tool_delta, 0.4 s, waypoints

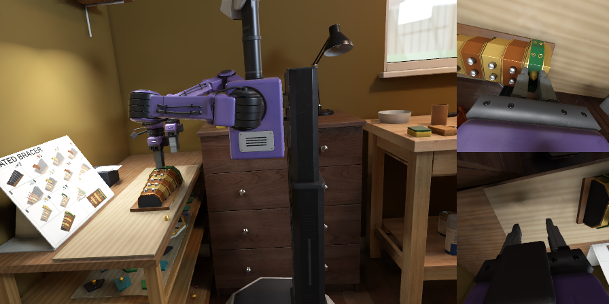R -276 313 1444, 0 100 0, -5 0 -100, 53. L -311 334 1251, 0 100 0, 4 0 100, 22. Base. Camera 444, -2 24 97, 100 8 0

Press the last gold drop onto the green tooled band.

R500500500 L500499484 B500500500
